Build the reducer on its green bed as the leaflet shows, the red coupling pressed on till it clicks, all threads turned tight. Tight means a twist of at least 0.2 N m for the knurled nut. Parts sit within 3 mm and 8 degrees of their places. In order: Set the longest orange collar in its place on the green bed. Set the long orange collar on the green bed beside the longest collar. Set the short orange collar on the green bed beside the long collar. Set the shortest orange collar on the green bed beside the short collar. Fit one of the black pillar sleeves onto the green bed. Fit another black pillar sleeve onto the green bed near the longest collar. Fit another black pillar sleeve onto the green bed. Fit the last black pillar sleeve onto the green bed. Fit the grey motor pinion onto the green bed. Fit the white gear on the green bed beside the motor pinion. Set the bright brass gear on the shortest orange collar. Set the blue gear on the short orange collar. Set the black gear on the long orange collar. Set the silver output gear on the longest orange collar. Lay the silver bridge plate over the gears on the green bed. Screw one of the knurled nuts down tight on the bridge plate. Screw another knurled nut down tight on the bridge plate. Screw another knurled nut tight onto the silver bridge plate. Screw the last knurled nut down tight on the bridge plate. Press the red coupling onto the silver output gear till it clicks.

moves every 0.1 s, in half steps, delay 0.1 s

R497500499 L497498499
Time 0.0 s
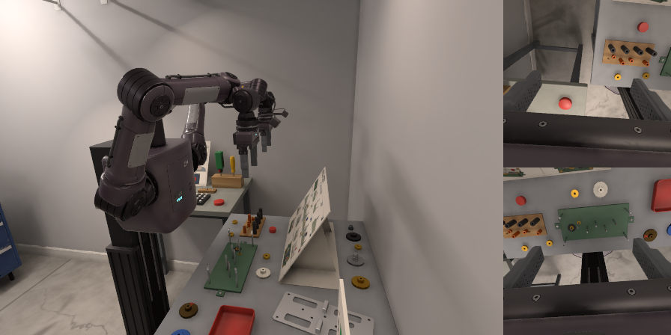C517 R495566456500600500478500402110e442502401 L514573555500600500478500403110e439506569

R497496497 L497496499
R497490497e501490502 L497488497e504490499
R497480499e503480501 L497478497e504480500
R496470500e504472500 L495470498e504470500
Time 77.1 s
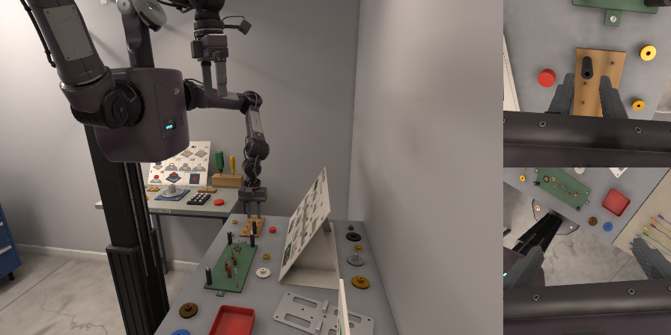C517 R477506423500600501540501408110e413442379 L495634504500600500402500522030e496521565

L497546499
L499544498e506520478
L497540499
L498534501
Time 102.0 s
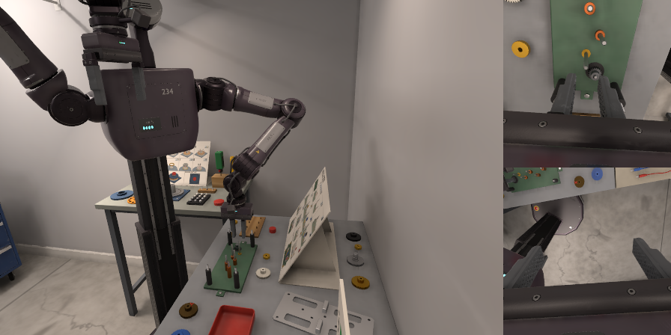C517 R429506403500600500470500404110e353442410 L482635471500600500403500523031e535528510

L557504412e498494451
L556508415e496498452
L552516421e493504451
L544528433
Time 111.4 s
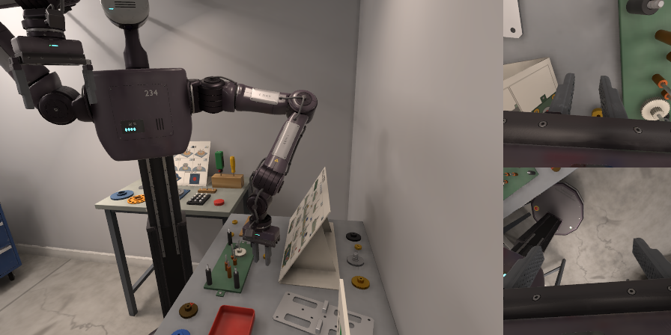C517 R398506400500600500440500420110e329442434 L501640438500600500411500546030e540521481

hold
hold
L504486490499500496500
L511474474496498495500
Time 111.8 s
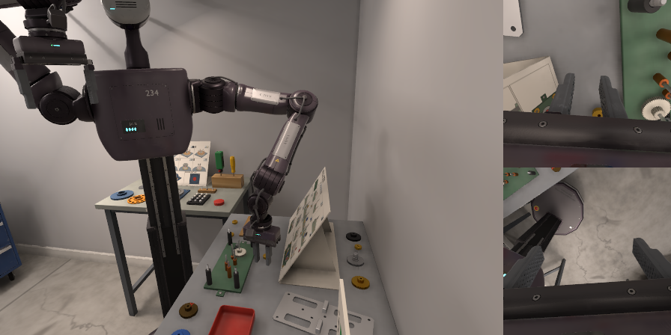C517 R399506400500600500440500420110e329442434 L502640439500600500411500546030e540521481

L523474456493496492500
L534480441493494488500
L546484427499492487500
L556486419508490488500
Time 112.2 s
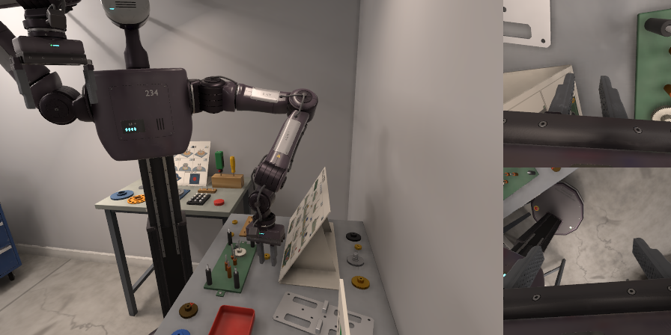C517 R399506400500600500440500420110e329442433 L507635429506600496410507543030e540520479

L563488421518488491500e477502410
L570490427524486495500e467504401
L574492433525486498500e461508408
L575496440522488500500e454514413
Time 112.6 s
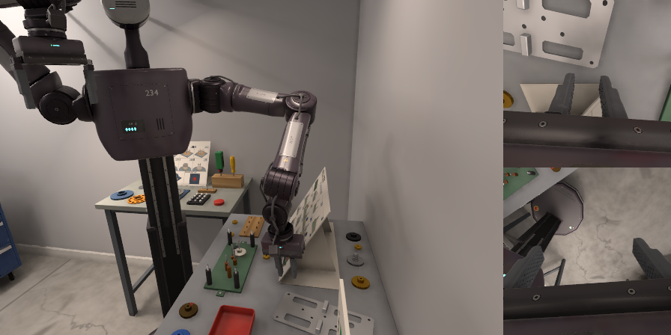C517 R399506400500600500440500420110e329442433 L521633412512599508407508536030e535520462

L578500447515490500500e450516423
L578500453510490503500e443514422
L570500465505492502500
L559498476500494500500
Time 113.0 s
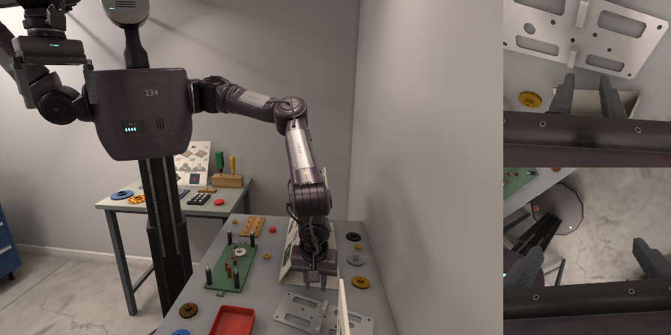C517 R399506400500600500440500420110e329442434 L538634399509597523404502529030e524523444

L555502491498496501500
L555504497498496501500
L566502519493496503500
L574502545488496503500
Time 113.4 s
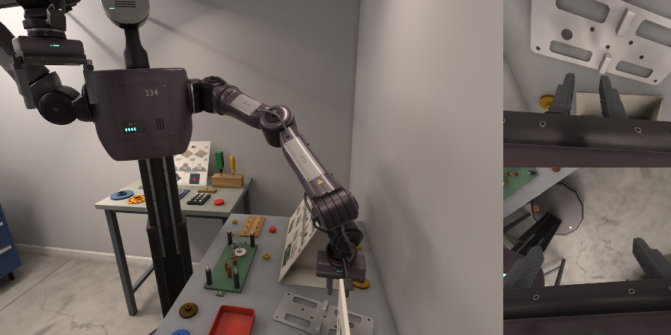C517 R399506400500600500440500420110e329442434 L552634395506597523403500525030e515530436

L576506575484496504500
L563506587482498503500
L554504590482498503500
L545506585482500503500
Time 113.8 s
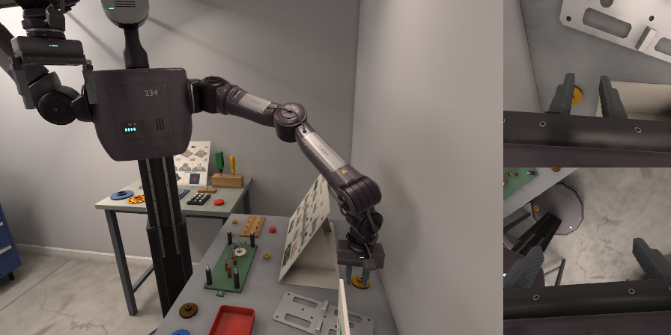C517 R399506400500600500440500420110e328442434 L566636406503599514403499523030e529527452

L535510570484500502500
L525518552488500503500
L514528529
L503532512
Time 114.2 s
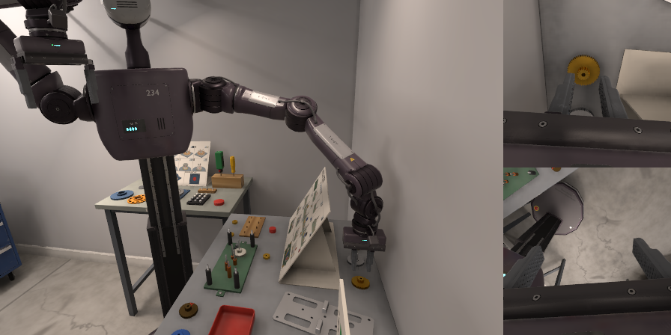C517 R399506400500600500440500420110e329442434 L576639424500600501403500523030e537525470

L496520501
L499504503
hold
L497496503
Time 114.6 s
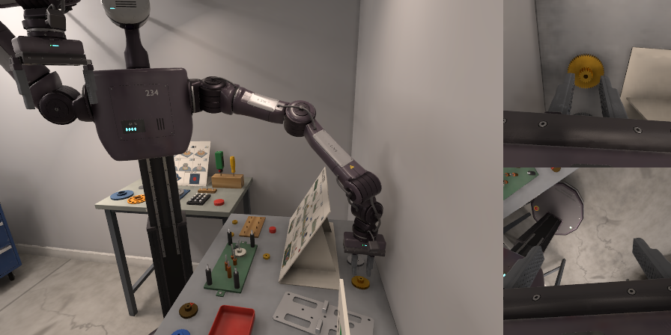C517 R399506400500600500440500420110e329442433 L577644425500600501403500523030e536528469

hold
hold
hold
L496496500
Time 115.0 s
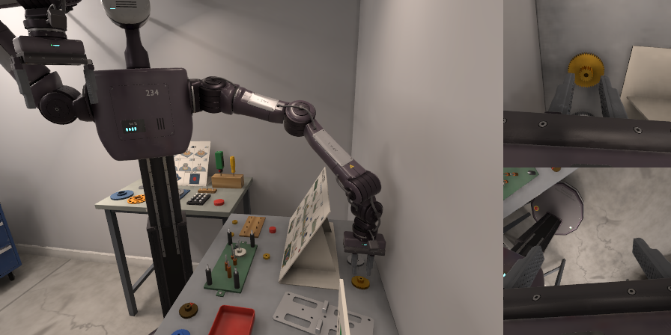C517 R399506400500600500440500420110e329442434 L577644426500600501403500523030e536528469

hold
hold
hold
L498514505
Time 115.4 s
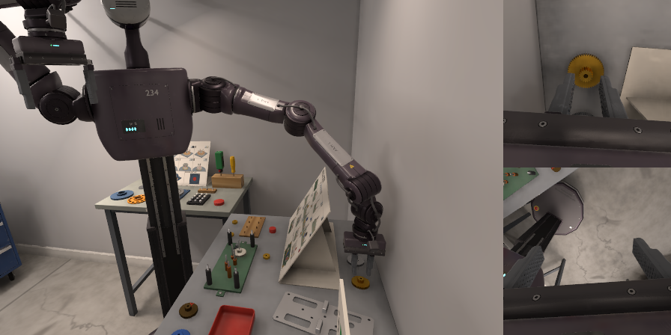C517 R399506400500600500440500420110e329442434 L577644425500600501403500523030e536528469

L500530506
L500532504
L496526501497500499500
hold
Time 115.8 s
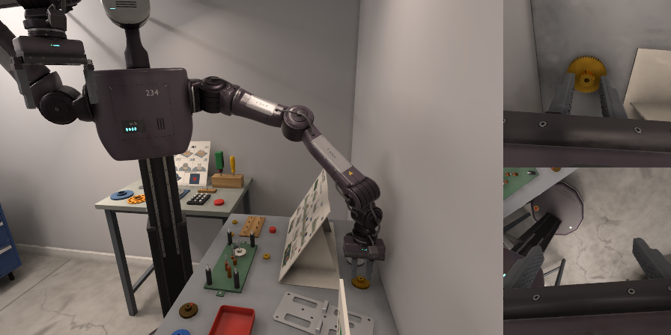C517 R399506400500600500440500420110e329442434 L577649426500600501403500523030e533532466

L497500503
hold
L497498503500500500470
hold
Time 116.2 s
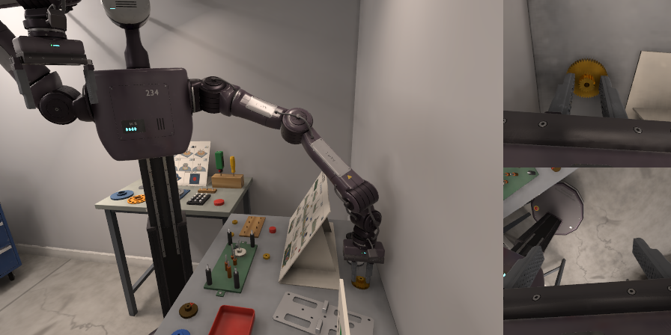C517 R399506400500600500440500420110e329442434 L577651426500600500403500523030e533533466

hold
hold
hold
hold
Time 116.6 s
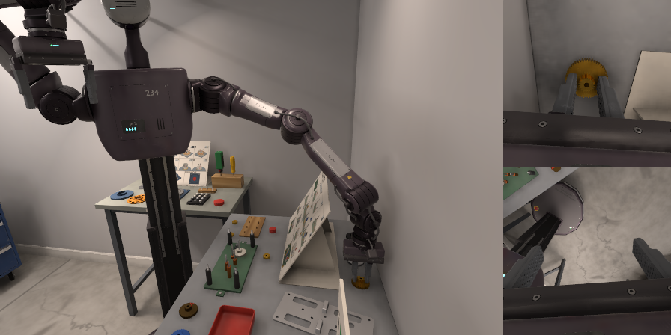C517 R399506400500600500440500420110e329442434 L577652426500600500403500523017e533534466

hold
hold
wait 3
L499496503
hold
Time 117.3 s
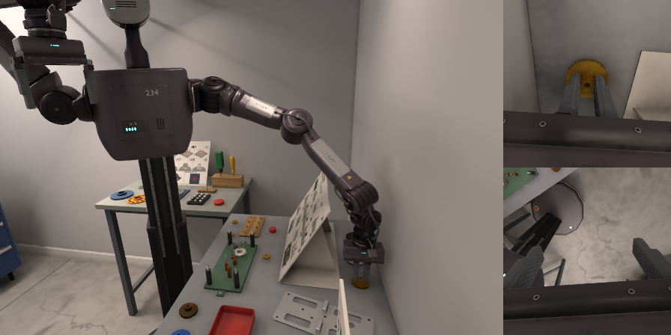C517 R399506400500600500440500420110e329442434 L577652426500600500403500523016e533534466

hold
hold
L494474502
L494452500
L488436487504500499500
